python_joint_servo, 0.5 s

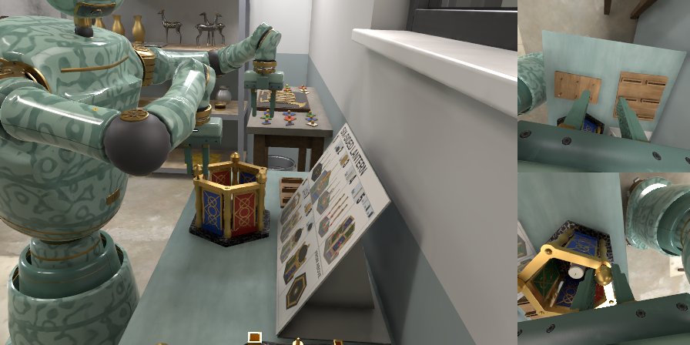R joints 101 19 -81 120 127 -112 -145, 393 -7 165, -3 12 -99, -98 -21 1, 25. L joints 92 67 -58 115 148 -141 -164, 471 341 221, 0 0 -100, 100 8 0, 41. Torso joints 184. Base. Camera 709 -824 516, -19 91 -38, 98 22 3
right.servo_j([1.760, 0.334, -1.411, 2.095, 2.213, -1.960, -2.529])
right.gripper.move(0.025)
left.servo_j([1.613, 1.165, -1.017, 1.999, 2.586, -2.468, -2.856])
left.gripper.move(0.041)
torso.move(0.184)
base.move(0.000, 0.000, 0.000)

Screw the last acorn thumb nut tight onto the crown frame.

right.servo_j([1.733, 0.334, -1.421, 2.098, 2.179, -1.955, -2.531])
right.gripper.move(0.019)
